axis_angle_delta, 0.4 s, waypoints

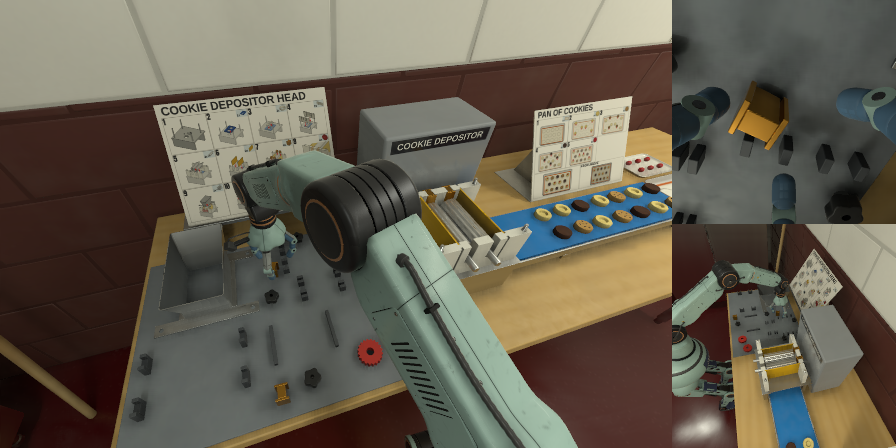R 564 208 823, 0 0 -100, 97 -24 0, 76, tips 0 -46 147, 39 23 147, -40 23 147. Base. Camera 56 186 1437, 68 -21 -70, -29 -96 0

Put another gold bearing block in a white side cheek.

position: 0.0 0.0 0.0; gripper: 6.1; thumb: 0.0 0.9 0.0; index: -0.7 -0.5 0.0; middle: 0.6 -0.4 0.0
base: 0.0 0.0 0.0
